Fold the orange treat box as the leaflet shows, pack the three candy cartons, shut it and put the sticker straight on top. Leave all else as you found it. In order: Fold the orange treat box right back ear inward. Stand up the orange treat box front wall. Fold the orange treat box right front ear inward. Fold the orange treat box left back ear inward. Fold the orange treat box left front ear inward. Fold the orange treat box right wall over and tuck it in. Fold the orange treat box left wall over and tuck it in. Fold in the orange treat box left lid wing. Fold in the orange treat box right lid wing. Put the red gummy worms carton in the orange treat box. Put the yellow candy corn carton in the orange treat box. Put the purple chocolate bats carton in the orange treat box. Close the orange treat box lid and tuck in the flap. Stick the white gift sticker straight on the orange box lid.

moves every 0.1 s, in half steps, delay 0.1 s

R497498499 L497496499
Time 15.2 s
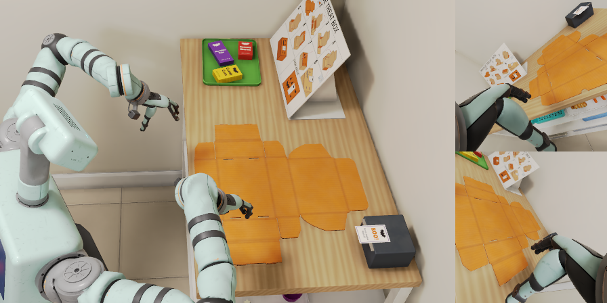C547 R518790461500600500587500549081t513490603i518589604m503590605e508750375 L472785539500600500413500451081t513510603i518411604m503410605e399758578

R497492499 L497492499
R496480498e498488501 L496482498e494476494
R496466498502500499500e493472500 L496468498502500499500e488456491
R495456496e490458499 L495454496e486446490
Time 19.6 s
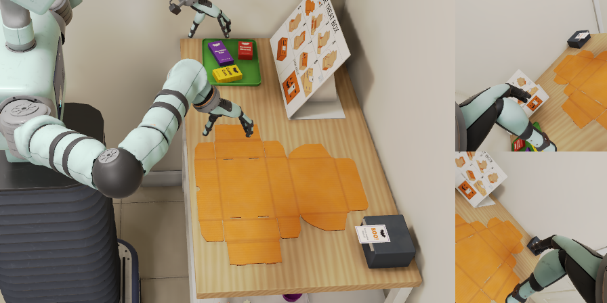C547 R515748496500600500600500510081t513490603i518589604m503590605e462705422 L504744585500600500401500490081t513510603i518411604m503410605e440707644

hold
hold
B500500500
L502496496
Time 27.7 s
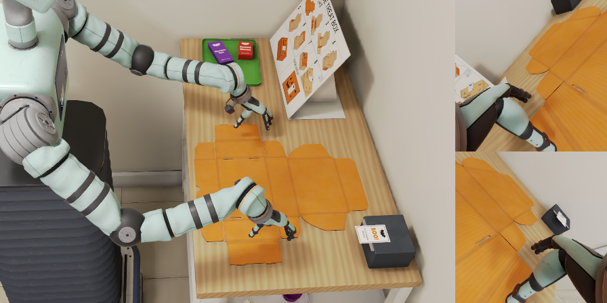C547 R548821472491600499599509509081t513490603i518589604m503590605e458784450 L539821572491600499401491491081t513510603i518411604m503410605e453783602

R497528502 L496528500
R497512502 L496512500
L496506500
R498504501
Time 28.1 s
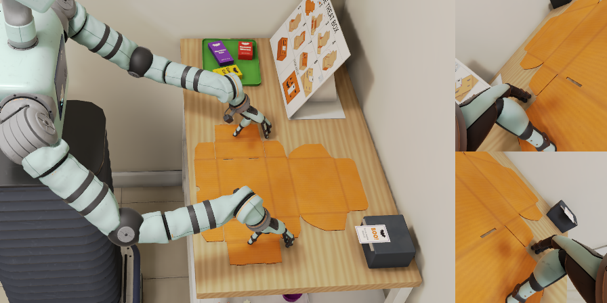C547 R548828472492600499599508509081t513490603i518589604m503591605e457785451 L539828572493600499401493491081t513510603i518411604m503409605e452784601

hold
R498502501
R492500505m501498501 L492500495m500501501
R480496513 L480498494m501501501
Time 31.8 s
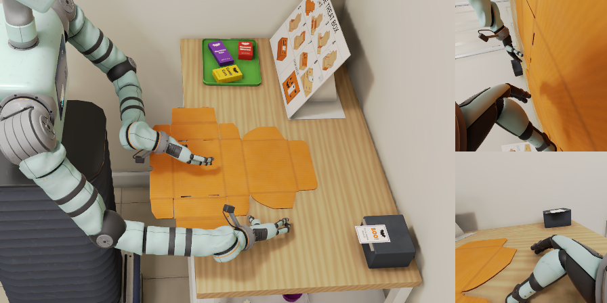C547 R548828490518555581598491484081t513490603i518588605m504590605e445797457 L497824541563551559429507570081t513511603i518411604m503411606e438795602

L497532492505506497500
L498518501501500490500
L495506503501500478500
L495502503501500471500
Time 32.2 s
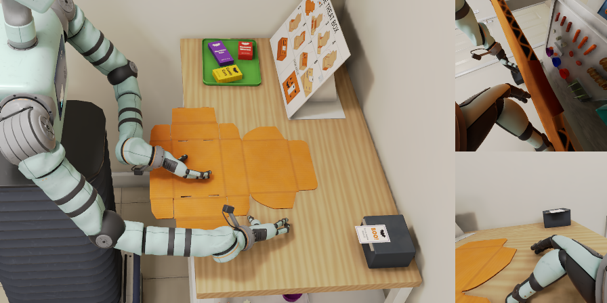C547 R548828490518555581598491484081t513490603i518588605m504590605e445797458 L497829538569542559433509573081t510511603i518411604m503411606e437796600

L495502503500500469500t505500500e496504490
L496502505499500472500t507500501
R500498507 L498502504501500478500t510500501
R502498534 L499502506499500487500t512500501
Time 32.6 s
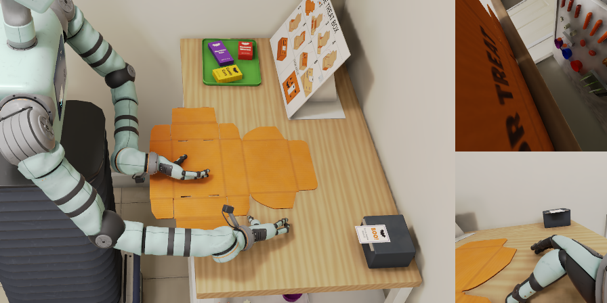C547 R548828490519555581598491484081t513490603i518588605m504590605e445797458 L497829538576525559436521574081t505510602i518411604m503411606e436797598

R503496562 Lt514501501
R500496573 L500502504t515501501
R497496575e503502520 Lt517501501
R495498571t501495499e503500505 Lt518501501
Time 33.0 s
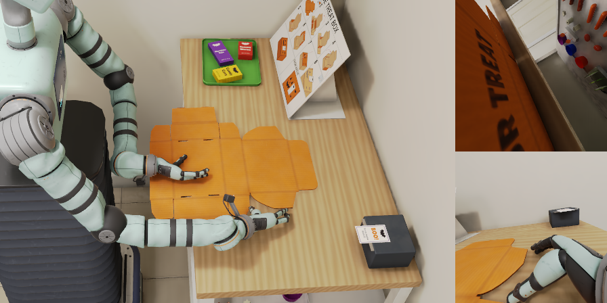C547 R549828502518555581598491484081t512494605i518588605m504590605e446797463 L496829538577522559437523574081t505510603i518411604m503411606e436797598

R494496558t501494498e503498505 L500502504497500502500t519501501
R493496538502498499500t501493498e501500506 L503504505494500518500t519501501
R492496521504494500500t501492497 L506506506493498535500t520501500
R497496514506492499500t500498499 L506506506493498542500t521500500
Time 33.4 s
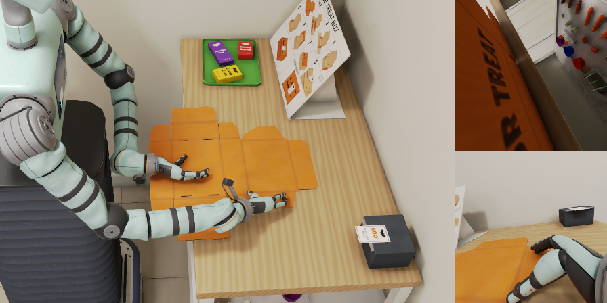C547 R547828513518555582598491485081t513489603i518588605m504590605e446797464 L497829538575530559435517574081t506510602i518411604m503411606e437797599

R501494509508492497500t500501500 L505504504491500543500t522500500e514488515
R501492509511488498500 L505506504492500540500t522500500
R500490507512486500500 L502508503493500535500t521499500
R495484508514482500500 L499508503495498519500i504501501
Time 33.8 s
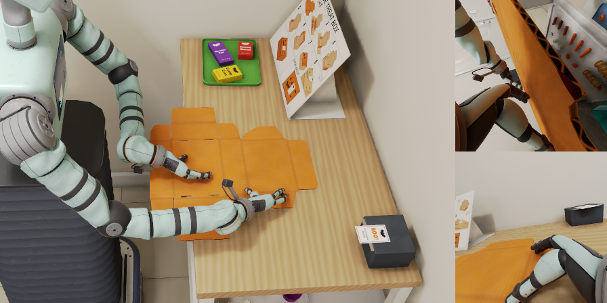C547 R547826515513550586599490491081t513488603i518588605m504590605e448796465 L498830538563551558433500574081t512511603i513410603m503411606e439795601

R490474511518476498500 L499510503498498508500i506502501
R481468514516472499500 Li507502502
R472464515513470502500 Lt515498500i509503502
R464468510508472502500
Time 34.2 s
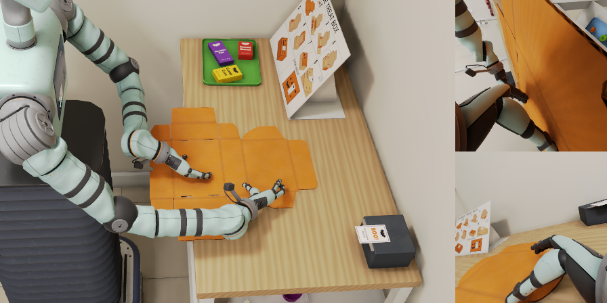C547 R543820518495538592599490510081t513489603i518588605m504590605e453793465 L498829538560557556433496574081t515512603i511410603m502411606e440794602

R458474508503476501500 Li510503502
R453484501500486500500 Lt514498500i511503502
R453490496497496499500 Lt513497500
R455496495494502499500 Li512504502
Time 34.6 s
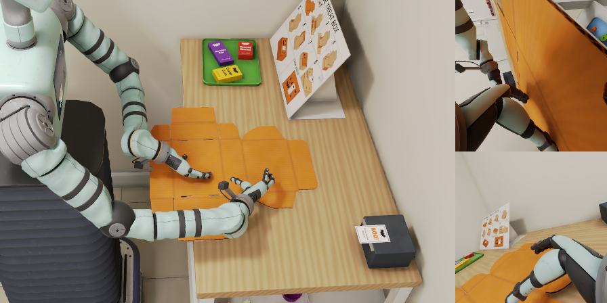C547 R533816519482537591597490523081t513489603i518588605m504590605e447796460 L498829538560557556433497574081t515512603i512410603m502411606e440794602

R456500494492508498500 Lt512497500i512504502
R459506495494508499500 Li513505502
R465512496497504499500 Lt513497500i513505502
R472516496 Li514506502
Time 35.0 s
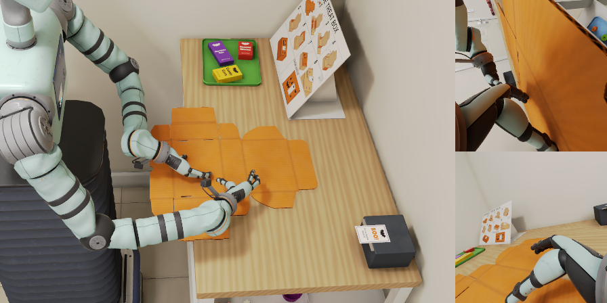C547 R524817518487541590598490519081t513489603i518588605m504590605e436801456 L498829538560557556433497574081t515512603i513409603m503411606e440794602

R479516497500500500500 Lt512496500
R487514498 Li514507503
R490510499 Li515507503
Lt511496501
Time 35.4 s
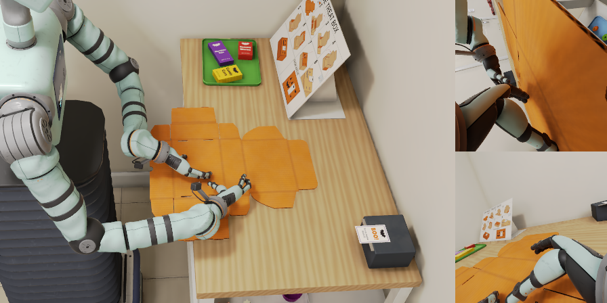C547 R520821517487542590598490519081t513489603i518588605m504590605e433803456 L498829538560557556433498574081t516512603i514409603m503411606e440794602

R500500500 Lt510496501i515508503
Li516508502
Lt511495501
Lt510495501
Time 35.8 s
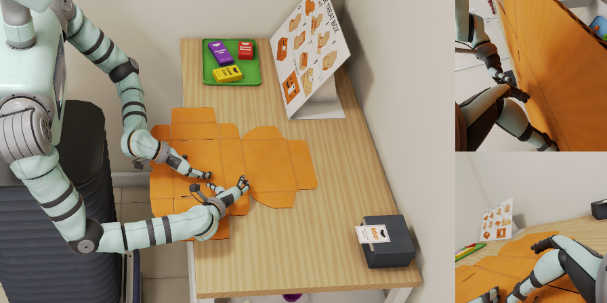C547 R519822517487542590598490519081t513489603i518588605m504590605e432803456 L498829538560557556432498574081t516512603i515410604m503411606e440794602

Li516509503
Lt509495501i517510503
hold
Lt508494501
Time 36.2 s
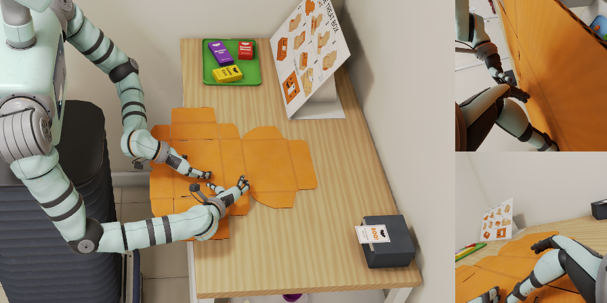C547 R519821517487542590598490519081t513489603i518588605m504590605e432803456 L498829538560557557432499573081t516512603i515410604m503411606e440794602

Li518510502
R502500499
R503500498 Lt507493502
Lt507492502i518511503
R502500499
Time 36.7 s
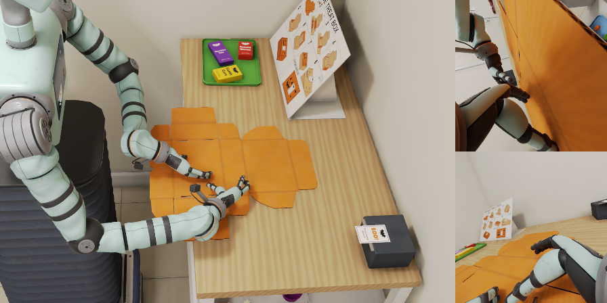C547 R520822517487542590598490519081t513489603i518588605m504590605e432803456 L498829538560557557432499573081t516511603i515410603m503411606e440794602

Lt507492502i518512503
Lt506492502
R513492502 Lt506493501
R533478501 Lt505494501
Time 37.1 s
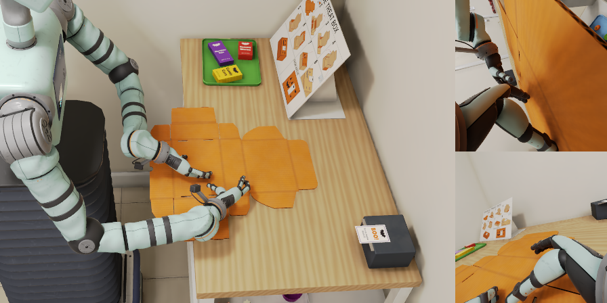C547 R521821517487542590598490519081t513489603i518588605m504590605e434802456 L498829538560557557432499573081t515510603i515411604m503411606e440795602

R546474502 Lt505495500
R552478503 Lt505496500
R552486503 Lt505498500
R550498504 Lt504498500
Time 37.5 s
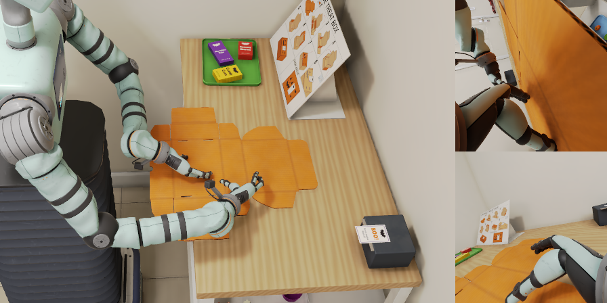C547 R532817518487542590598490519081t513489603i518588605m504590605e444798458 L498829538560557556432499573081t515508603i515411604m503411606e440795602

R549506503 Lt503498500
R553512498 Lt502498500
R548518482497508507500 L498512504
R539518457494518518500 L498504504t503499500
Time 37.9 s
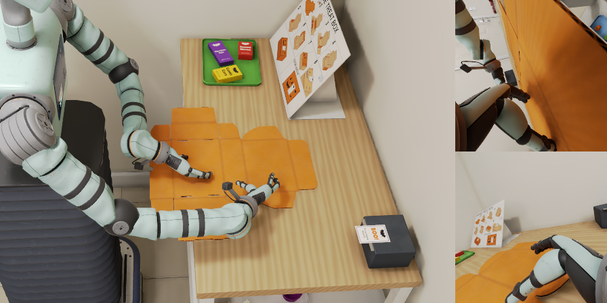C547 R543820517488542590598492517081t513489603i518588605m504590605e455791463 L498829538560557556432499573081t514507603i515411604m503411606e440794602

R523514446492520517500t500508502i500494501m500494500 L498490504t503499500i518511502
R501506460490512506500t500513502i500489501m500488500 L495478503t499502501
R488500472491504501500t499513501i500489500m500487500 L495472508499510517500t497503501i513510502
R484498477490500499500t500509500i500493499m500487500 L498470520488524533500t496503500i506506501e529462562
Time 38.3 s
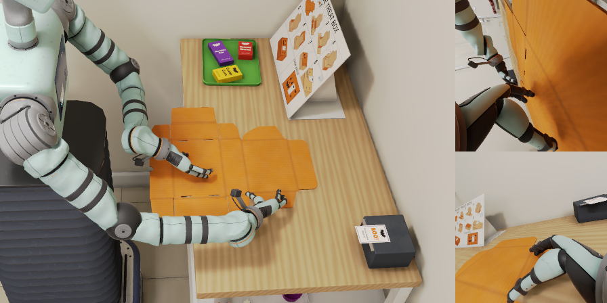C547 R545823507493547588600501508067t513499606i518577606m504580605e453791458 L498824538558561554434496575081t515509604i531419606m503411606e440794604

R483500480490500499500t500506499i500493499m500488500 L504474533478536544500i499499500
R483500480490500499500t500504498i500496500m500495500 L510484543473540547500i488492499
R488500484i500495500m500495500 L516494544474540549500i487490498
R493498493497498499500t500504500i500495500 L519500538474540549500i489493498
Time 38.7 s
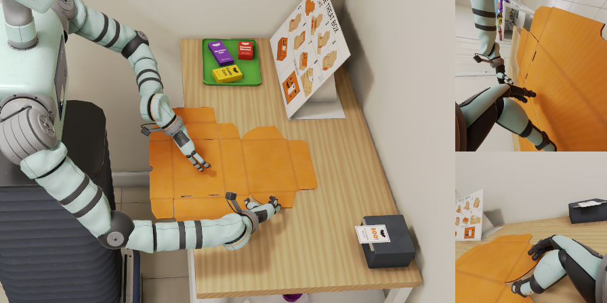C547 R542823502493552585600500508051t513507604i518571605m504570605e450792453 L500823545545586526461493592081t513510603i524414605m503411606e448778624

Rt500501500i500499500m499500500 L521506530475534546500
R497498499500500500500t500508500i500496500m500498500 L523518521480526540500
Rt500502500i500498500m500499500 L517526513486518527500i499499500
Rt500505500i500496500m500498500 L508528505
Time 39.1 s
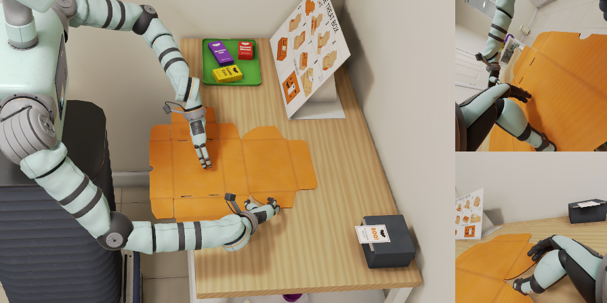C547 R542823502493553585600500508043t513512604i518567605m504568605e450792453 L503828550521598506482498598081t513510603i518411604m503411606e454765629

Rt499500500i500499500 L500520500498500504500
Ri500501500 L497516502
Rt500499500i500501500 L498514501504500502500m501499501
Lt502501500m502499501
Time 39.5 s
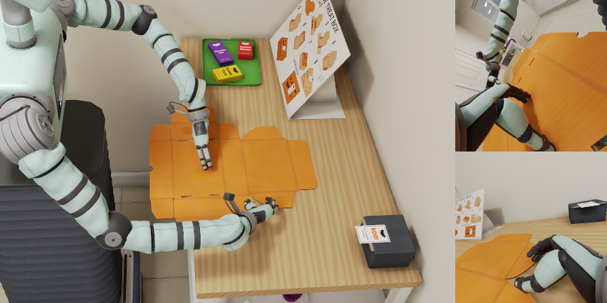C547 R542823502493553585600500508042t512512604i518567605m503567605e450792453 L503829550521598503483501598081t511510603i517410604m502411605e453766629

hold
Lm502499501
Lt502500500i500501500m502498501
R503498493499504498500t500495500i500506500m500506500 L493502497510494494500
R506498482498510497500t500489500i500511500m500511500 L485478488515484479500m503498501
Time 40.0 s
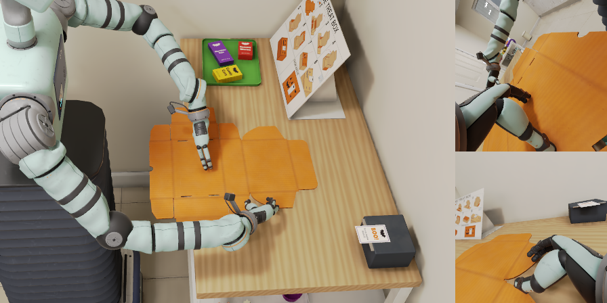C547 R542823502493553585600500508043t513511604i518567605m503567605e450792453 L503829550522598503482501598081t512510603i518411604m503411605e453766629

R506498472499514494500t500484500i500515500m500516500 L478470476520474464500i501500500
R504498469499516494500t500482499i500516499m500518500 L474480469525466449500t499500500m500501500e463580464
R503498470499516494500 L474490466524460440500i500497499
R504498472496516493500i500506499 L474492466524458436500m498501500
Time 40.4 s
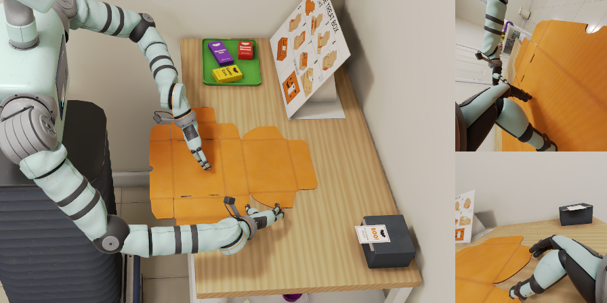C547 R544824496504554584600497497079t513493604i518585605m503585606e446794451 L500825545546585525461494592081t513511603i518414605m505410606e446781622

R509500473496516493500i500502499 L476498468525458438500i500497499
R510506475499514494500 L478506469524460440500
R510512482498512497500 L481516474518470453500
R510518494498508497500 L487526487509486476500e484520458
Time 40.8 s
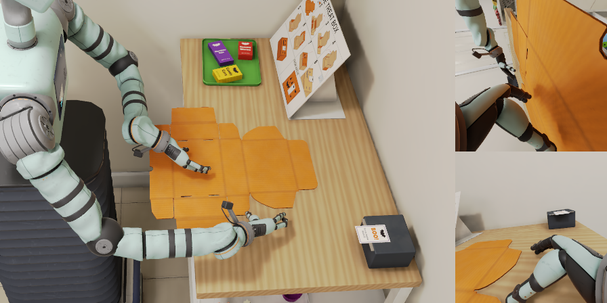C547 R547825491515555582599492487081t513490603i518587605m503589605e445795450 L497825540564556552437501578081t513510603i518412605m503410606e437795607

R507516503 L493526497502496485500
L495512503502500480500
L495504503502500473500
R498498501 L495502503502500468500t504500501
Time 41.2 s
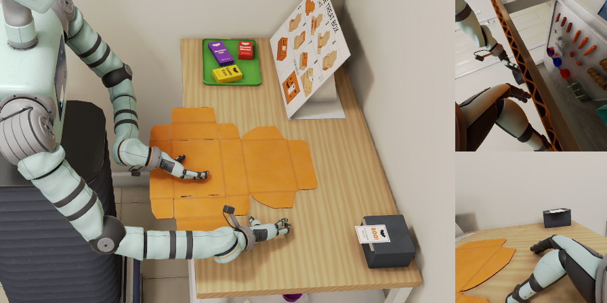C547 R548828490518555581598491484081t513490603i518586605m503589605e446795452 L495829538570540559433510573081t509510603i518411604m503410606e433799600

L495502503501500471500t507500501
L497502502501500476500t509500501
L498502504500500481500t511501501
Lt512501501
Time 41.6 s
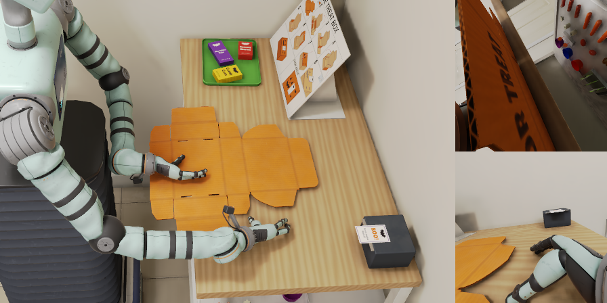C547 R548828490518556581598491484081t513490603i518586605m503589605e446795453 L495829538577524559436522574081t506510603i518411604m503410606e432800598

Lt513501501
Lt513501501
Lt514501501
Lt515501500
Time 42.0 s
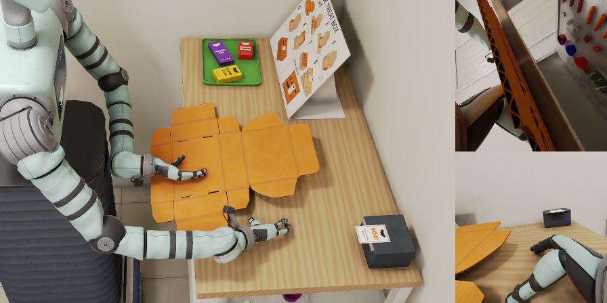C547 R548828490518556581598490484081t513490603i518586605m503589605e446795453 L495829538577522559437523574081t508510603i518411604m503410606e432800598

Lt515501500
R498496504 Lt516501500
Lt517501500i501499500
R498496501
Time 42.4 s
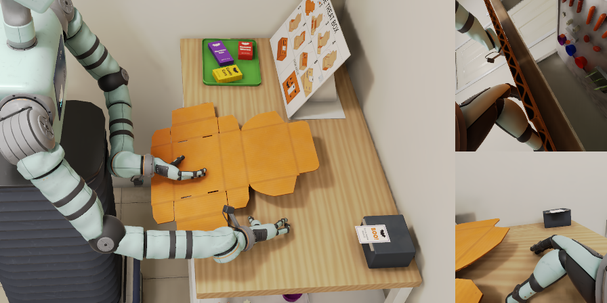C547 R548828490518555581598490484081t513490603i518586605m503589605e446795453 L495829538577522559437523574081t509510603i517411604m503410606e432800598

Lt518501500
hold
R500498507
R502498534
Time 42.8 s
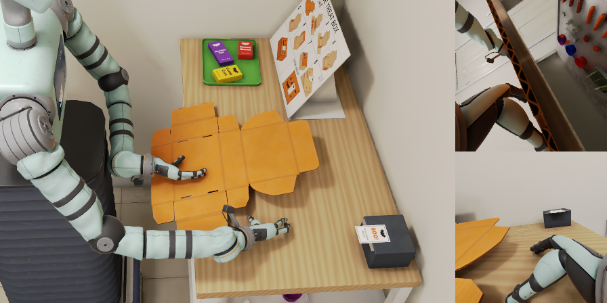C547 R548828490518556581598490484081t513490603i518586605m503589605e446795453 L495828538577522559437523574081t510510603i517411604m503410606e432800598

R503498562 Lt518501500
R500496573
R498496572 Lt519500499
R496496566 Li502500500
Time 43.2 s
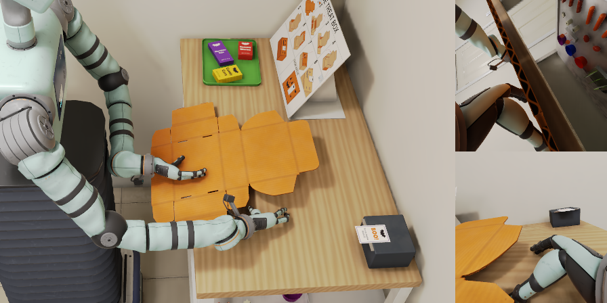C547 R549828503518556581598491484081t513490603i518586605m503589605e447796459 L495828538577522559437523574081t510510603i517411604m503410606e432800598

R495494557 L502504503495500503500t520501499
R494494536502498499500 L504506502495500519500t521501499e510494508
R495494519504496500500 L507508503494500536500
R499496510507494500500i500504499 L507508503492498545500t521500499
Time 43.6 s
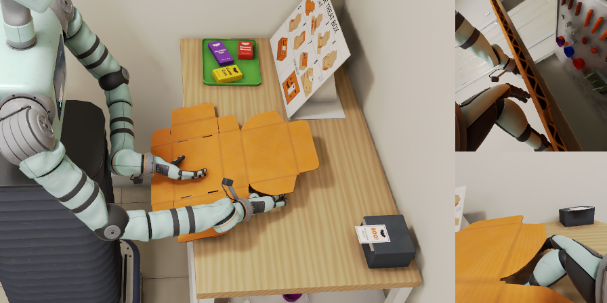C547 R548828513518555581598490485081t513490603i518586605m503589605e447797463 L495828538576527559436519574081t511511603i517410604m503410606e433799599

R501494509509490499500i500505498 L505508504492498545500t521500499
R501492509509488499500i500505498 L505510504494498539500i506501501
R501492509511486498500i500504498 L505512504496498535500i508501501e509494499
R497482511513482499500t502498499i500504498 L502514503498498523500t516499499i510502501
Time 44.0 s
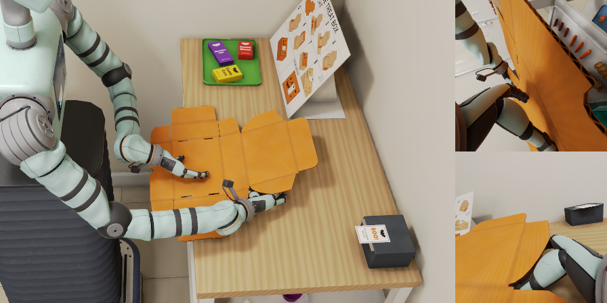C547 R547827515511548587599491492081t511491604i518587605m503589605e450795464 L495829538563553557433500574081t516512603i512410603m502410606e435798601

R490472514516476499500i500505498 Li511502501
R480466517514472500500t504496499 Lt513498499i512502501
R471462518513468502500t505494499i500502499 L498514504t513497500i513501501
R462466514508470502500t507495499 Lt513497500i514501501
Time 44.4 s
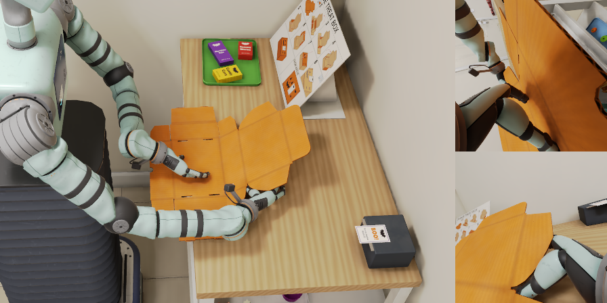C547 R544821518495538593599490510081t508491603i518590604m503590605e453792465 L496829538560557557433497574081t516513602i512412604m502410606e435797601

R457472510501478502500t508496499i501500500 Lt512496501i514501501
R453480503497488502500t509496499i500501500 Lt511496501i514501501
R450488498496496500500t509494498 Lt511495501i514501501
R452496495494504499500t509493498i500502499 Lt510495501i515501501
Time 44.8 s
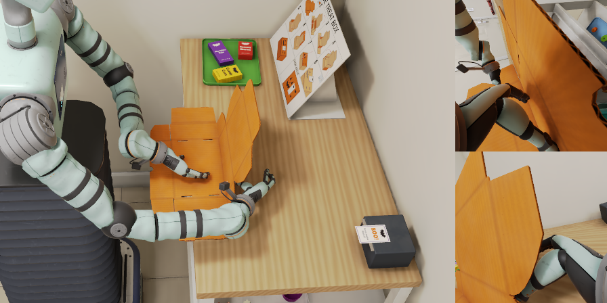C547 R534816519482537591597490523081t511493604i518588605m503590605e447796460 L496829538559557557432498573081t516512603i513411604m503410606e435798601

R454502494493508500500t508492498 Li515502501
R456508494494508501500t506492497 Lt509495501i516503501
R464514494496506500500t503491497 Lt508495501i515503501
R470518497t500490496
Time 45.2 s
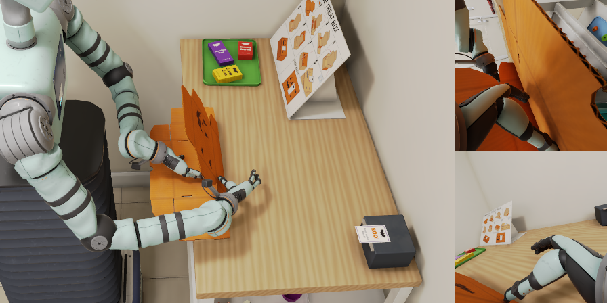C547 R525817518487541590598490519081t519492604i518589604m503590605e437801455 L496829538559557557431498573081t516512603i514410604m503410606e435798601

R477518498 Li515504501
R483518496t496493497 Lt508495501
R487516498t493491496 Li516504501
R489512502t490489496 Lt507494501i516504501
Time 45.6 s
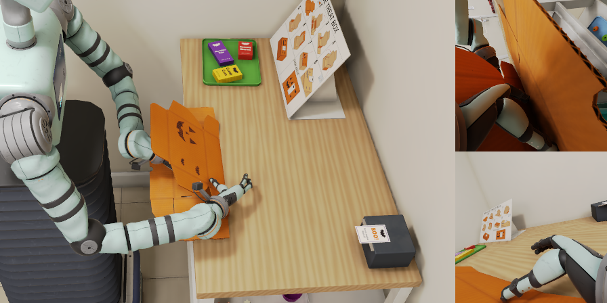C547 R521820517487541590598490518081t524493604i518589604m503590605e433802454 L496829538559557557431499573081t516512603i515411604m503410606e435798601

Rt487488495 Lt507493502i517504501
Rt486486494 Lt506492502
Rt485485493 Li517504501
Rt484484493 Lt506491502i518504501
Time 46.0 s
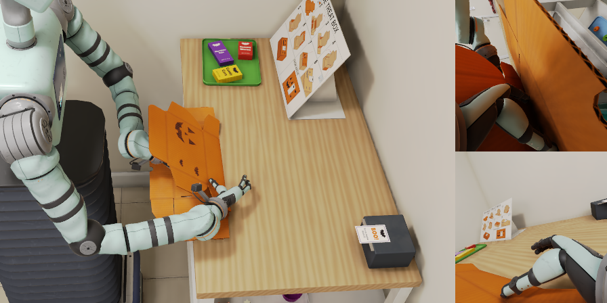C547 R520820517486541590598491519081t524494605i518589604m503590605e433802454 L496829538560557557431499573081t515512603i515411604m503410606e435798601

Rt484483492 Lt506491502
Rt482483492 Lt506491502i518505501
Rt481483491 Lt505492501i519506501
Rt479482490 Lt505494501
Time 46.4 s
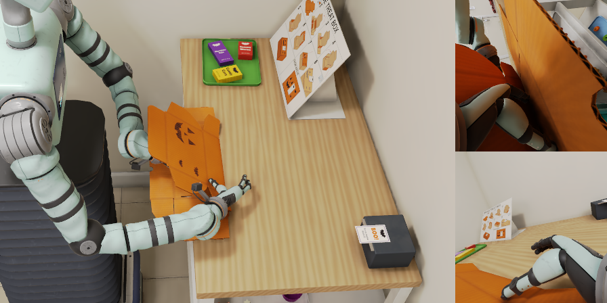C547 R520820517486541590598492519081t522493604i518589604m503590605e434802454 L496829538559557557431499573081t515510603i515410604m503410606e435798601

Rt478482489 Lt505496500
Rt476482489 Lt505499500i520508502
Rt475482488
Rt475483488 Lt506499500
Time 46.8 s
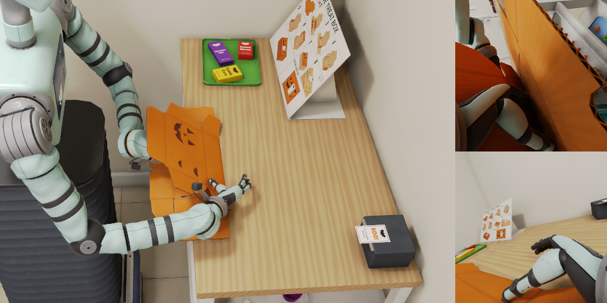C547 R520820518486541590598492518081t519491604i518589604m503590605e433802454 L496829538560557557431499573081t514508603i515409603m503410606e435798601

Rt476485488
R508502497t476486489 Li519508502
R529490498 Lt505498500i519508502
R546484498t477490490
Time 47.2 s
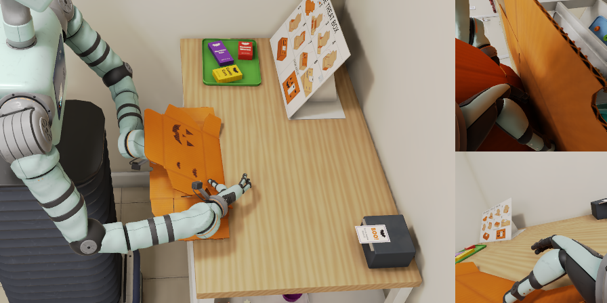C547 R521820518487541590598492518081t515488603i518589604m503590605e434802454 L496829538560557557431500573081t514508603i515410604m503410606e435798601

R551484499t484495493 Lt504499500i519509502
R552490501t492499497 Li519509502
R552500503t500502501 Li519509502
R552508501t505503503
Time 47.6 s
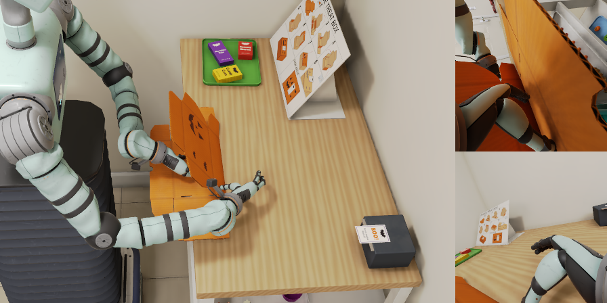C547 R531817518487541590598491519081t495480595i518589604m503590605e444797457 L496829538560557557431500573081t514508603i515410604m503410606e435798601

R554514497t510504505
R548518479497508507500t514507506 L497510502
R539518452494520518500t513509506i500499501m500499500 L497502502t504498500i519509502
R520512445492520517500t509516505i500489501m500494500 L497490502
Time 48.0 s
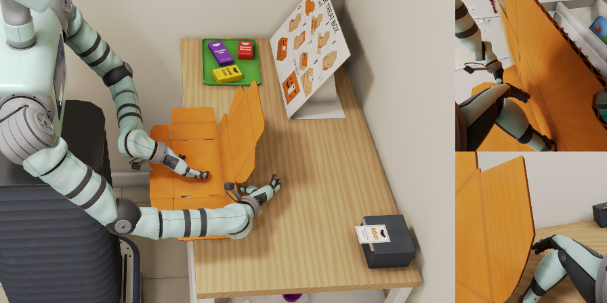C547 R544820515489542590599495515081t506485601i518589604m503590605e456790461 L496828538560557556431500573081t516508603i517410604m503410606e435798601

R499506461490510506500t505519503i500484501m500488500 L496478500t498501501
R486502473490502499500t502516501m500488500 L495472508498512520500t496503500
R484498477490500499500t501512500i500489500m500488500 L501470521487528536500t496503500i506505500
R483498480490500499500t500504500i500494500m500488500 L509474534478538544500i496498500e541444592
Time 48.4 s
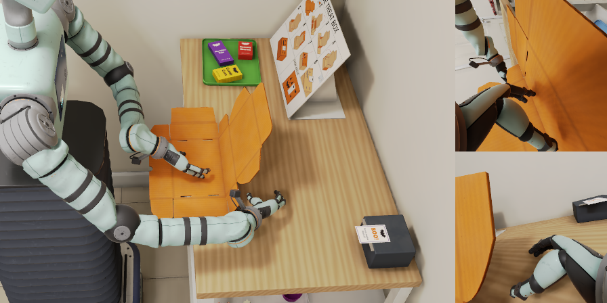C547 R544823506493548588600500508058t513505605i518574605m503578605e452791455 L496824539557564551437495577081t515509603i533418606m503410606e437795607

R486500481490500499500t500504500i500494500m500495500 L519484545473542547500i487493499
R489500486493500500500t500504500i500497500m500495500 L525494544473542547500t499501500i487491498
Ri500497500m500499500 L528500537474538549500i490494498
R496498498t501512499i500492499m500496499 L525510529477532547500i495497499
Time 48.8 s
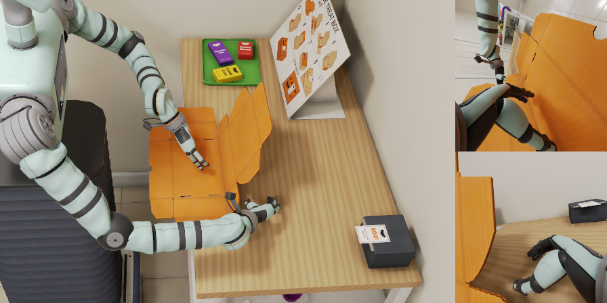C547 R542823503493553585600501508047t513509605i518568605m503570605e450792452 L499823546544586525462493592081t513510603i523414605m503410606e444782624

Rt500502500i500498500m500499500 L522520520480526540500
Rt500499500i500502500m500499500 L516526511485516526500
L508528505
L499520503498502501500
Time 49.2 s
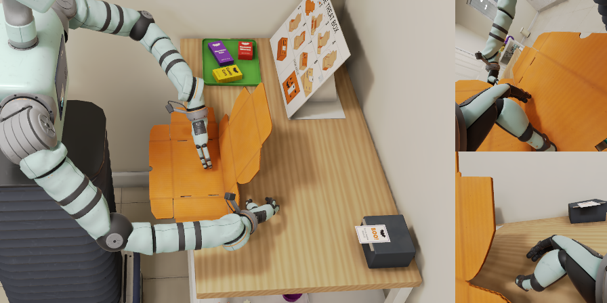C547 R542823502493553585600501508039t513514604i518564605m503568605e450792452 L503828550521598505482498598081t513511603i518411604m503410606e450771629

L497516502
Rt500499500 L498514501504500502500
Lm502500500
hold
